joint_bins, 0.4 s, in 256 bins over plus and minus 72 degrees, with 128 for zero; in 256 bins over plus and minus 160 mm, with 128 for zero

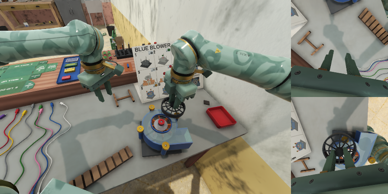R joints 99 14 -85 93 -128 116 91, 465 -10 190, 1 0 -100, -78 -63 -1, 22. L joints 113 59 -99 120 134 -109 -10, 421 258 206, 0 0 -100, -96 26 0, 34. Torso joints 308. Base. Head 15 46. Camera 155 21 525, 67 18 -72, 26 -97 0

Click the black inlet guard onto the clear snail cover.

123 121 129 141 123 130 152 1 128 128 128 128 128 128 128 78 128 128 128 128 128 128
